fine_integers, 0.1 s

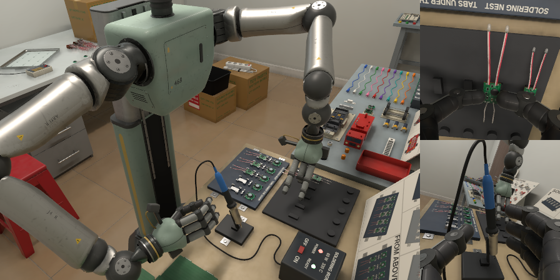R 363 -265 123, 25 96 10, 87 -27 42, 38, tips 0 -29 145, 23 27 146, 0 27 146, -23 27 147. L 516 63 43, 1 -3 -100, 1 100 -3, 11, tips 0 16 128, 23 -104 128, 0 -13 130, -23 -92 138. Base. Camera 698 -694 711, -48 67 -57, 83 56 -4
36274,-26466,12266,-11369,-13520,-17669,3809,0,-2886,14466,2303,2682,14641,0,2693,14645,-2303,2715,14668,51600,6290,4290,228,31269,-510,1134,0,1632,12810,2303,-10351,12837,0,-1272,13017,-2303,-9185,13796,0,0,0

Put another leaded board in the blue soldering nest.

36283,-26485,12233,-11372,-13517,-17668,3833,0,-2880,14474,2303,2747,14676,0,2651,14679,-2303,2708,14673,46797,4107,4427,245,31307,-474,0,0,1448,12727,2303,-10390,12802,0,-1030,12881,-2303,-9695,13365,7,2,0
